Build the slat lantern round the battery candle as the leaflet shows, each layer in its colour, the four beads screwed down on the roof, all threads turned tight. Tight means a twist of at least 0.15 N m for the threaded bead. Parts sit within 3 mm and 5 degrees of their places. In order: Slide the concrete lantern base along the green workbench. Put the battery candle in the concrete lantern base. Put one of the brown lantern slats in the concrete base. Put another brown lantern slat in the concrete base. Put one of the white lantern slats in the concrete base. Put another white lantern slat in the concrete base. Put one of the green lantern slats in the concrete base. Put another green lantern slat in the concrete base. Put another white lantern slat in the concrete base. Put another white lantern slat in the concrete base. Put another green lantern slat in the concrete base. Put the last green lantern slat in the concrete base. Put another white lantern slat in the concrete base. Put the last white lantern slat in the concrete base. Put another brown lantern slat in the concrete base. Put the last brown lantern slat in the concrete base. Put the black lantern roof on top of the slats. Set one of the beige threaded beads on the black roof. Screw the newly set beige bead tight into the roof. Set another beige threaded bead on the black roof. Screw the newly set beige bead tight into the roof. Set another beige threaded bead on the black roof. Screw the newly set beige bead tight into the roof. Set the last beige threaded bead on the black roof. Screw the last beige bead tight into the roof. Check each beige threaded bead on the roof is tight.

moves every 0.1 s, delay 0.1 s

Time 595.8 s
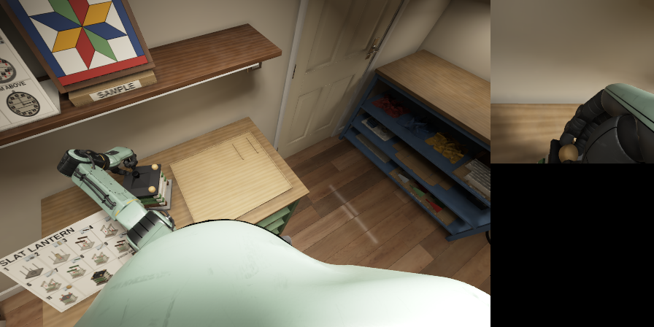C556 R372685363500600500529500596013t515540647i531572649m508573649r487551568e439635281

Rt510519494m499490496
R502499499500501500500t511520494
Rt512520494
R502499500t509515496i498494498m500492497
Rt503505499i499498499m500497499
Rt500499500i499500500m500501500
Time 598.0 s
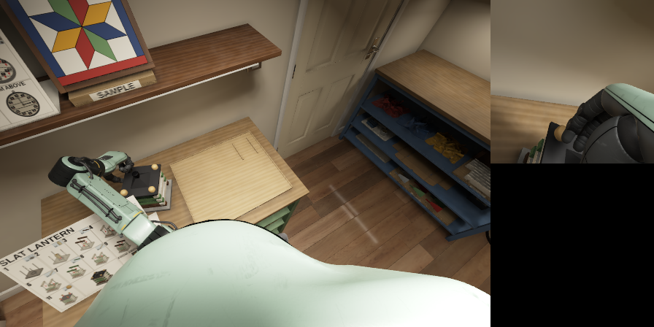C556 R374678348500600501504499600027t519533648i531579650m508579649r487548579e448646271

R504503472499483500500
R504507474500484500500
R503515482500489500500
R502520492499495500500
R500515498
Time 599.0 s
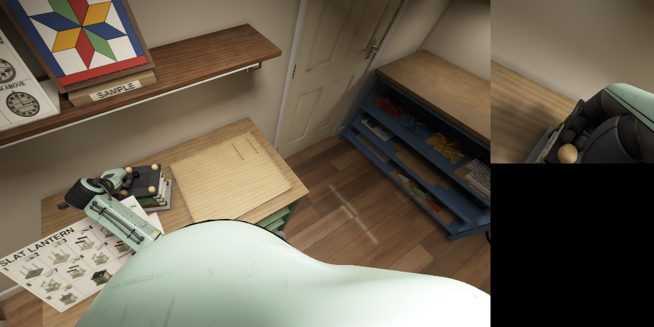C556 R376685335500600500477500597027t519533648i531579650m508579649r487548580e458653264

Ri500495500
Rt500504500i500495500m500496500
Rt500504500i500499500m500496500
Rt500499500m500496500
Rt500501500i500498499m501500500
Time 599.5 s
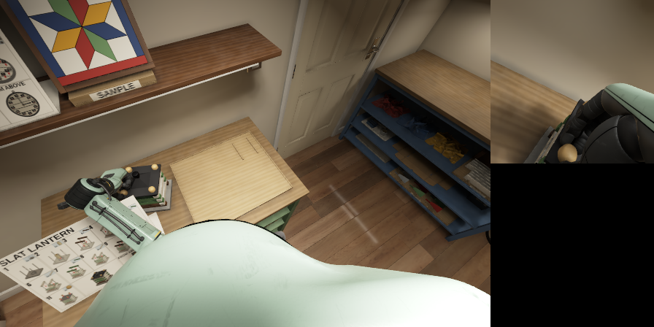C556 R376685335500600500477500597018t519537649i531575650m508574650r487548580e458653263

Rt501509497i499493498m500497498r500500498
Rt502516495i499490497m500494497r500500496
Rt502516495
R500500499500501500500m499494498r500500496
R500499500500505500500t502515496r500500497
R500499500500511500500i498491497m500493497r500500497
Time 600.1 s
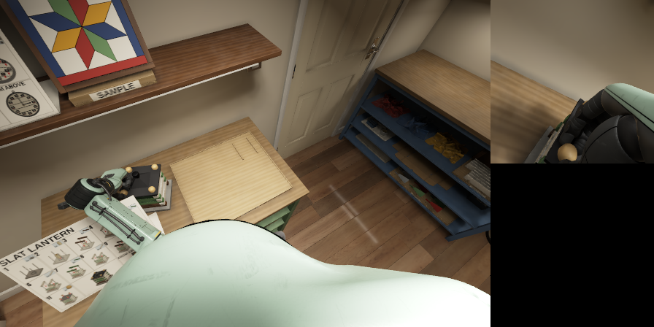C556 R376685335500600500479500598015t519538648i532573650m508572649r487548575e457653263

R499499499500519500500t502516495i498490497r500501497
R499499500500526500500m500495498r500501497
R500499500500529499500t504518495i497489497m499493497r500501497
R500499500500530499500m499492497r500501497
R501499500500530500500t508519494
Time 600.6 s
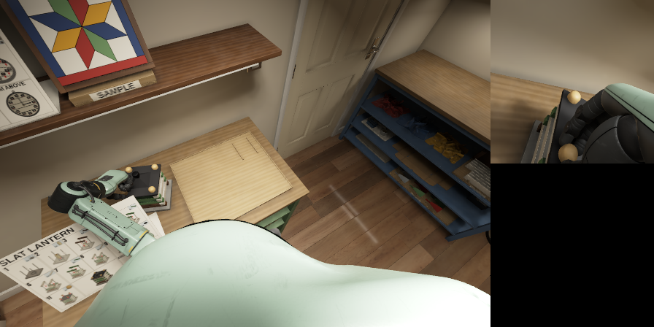C556 R376685335500600500517500599013t516540648i532572650m508572649r487550570e449648265

R502499500500528500500m500491496r500501498
R503499500499517499500t510519494r500502499
R504499499499506499500m500488495
hold
Rt513519494
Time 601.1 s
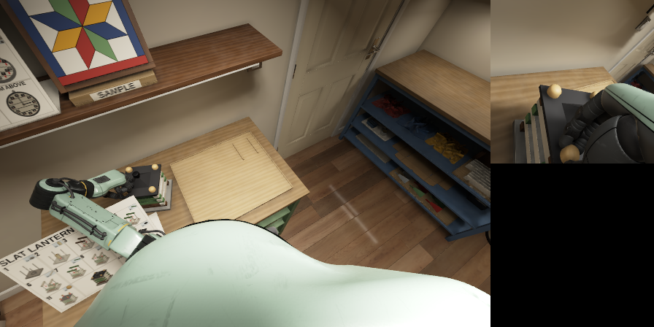C556 R376685335500600501552500586013t513540647i531569649m508574650r487552567e440642268

hold
Rt514519494
Rt511515496i498494498m499491496
Rt504505499i499498499m500497499
Rt499500500i500501500m501500500
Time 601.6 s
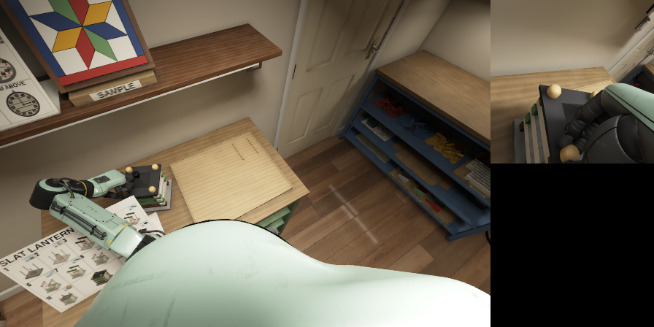C556 R376685335500600501552500586013t514540648i532570650m508574650r487552568e440642268

Rt500499500m500501500
Ri499500500
Rt500500499m500501500
Rt500498499i500501499m500503500
R500500500t501495500i500506499m500504500r500498503
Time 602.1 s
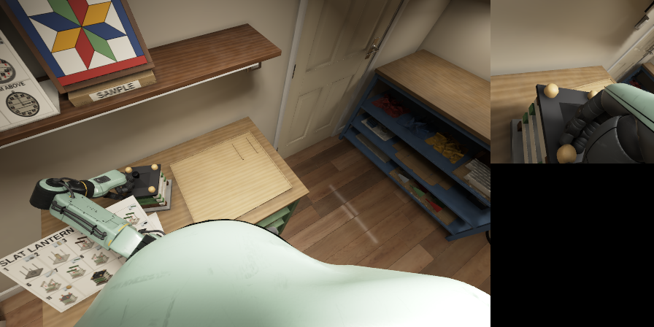C556 R376685335500600500552500585019t514537648i532573650m508576650r487552568e440642268

Rt504495501i499507499r500497507
Rt504498501r500497508
R500498500t504500501i499501501r500499507
R499488501500498500500r500500505
R498478503500495500500r500500503
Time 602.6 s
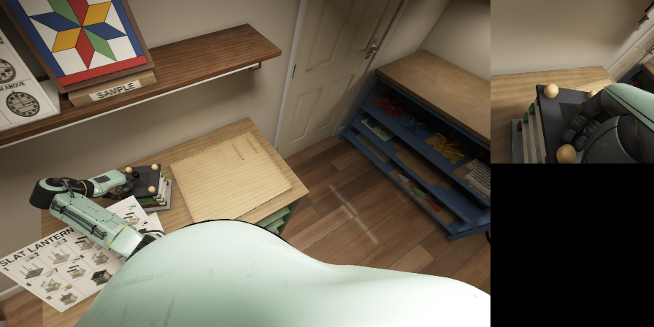C556 R376682335500600500551500586028t519533649i531580650m508580650r487549578e440641268

R496483505500489500500
R495493507500484500500
R495499508500482500500r500500501
R494500509500481500500
R493500508500481500500
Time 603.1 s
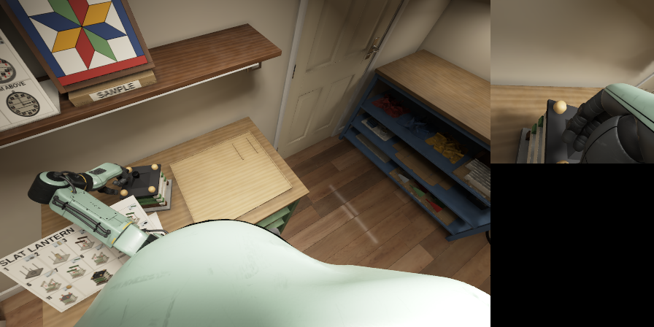C556 R373678339501600500524500597027t519533649i530579650m508580650r487549580e443643269

R494500508500481501500
R494500508500481501500
R494499508500482501500
R495500508500482500500
R495500508501481500500
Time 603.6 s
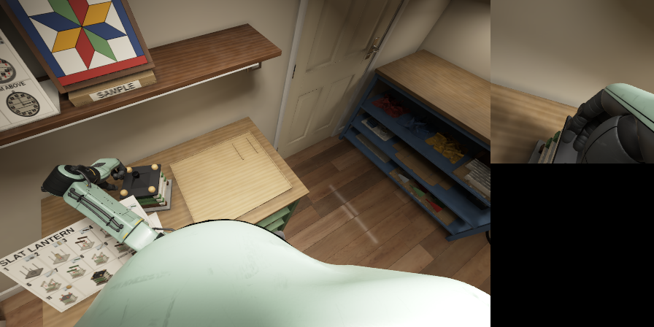C556 R370678343501600499492501600027t519533649i530579650m508580650r487549580e446645270

R496500507501482501500
R498500505500482501500
R499500503500482501500
R500500503500482501500
R501500501500481500500
